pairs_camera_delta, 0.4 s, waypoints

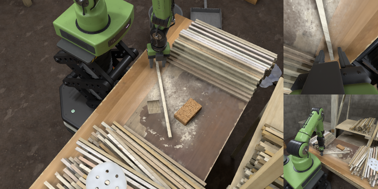R 72 -140 1419, 0 52 85, -99 9 -6, 46. Camera 1150, 0 -52 -85

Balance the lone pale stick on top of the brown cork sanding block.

grip=-46
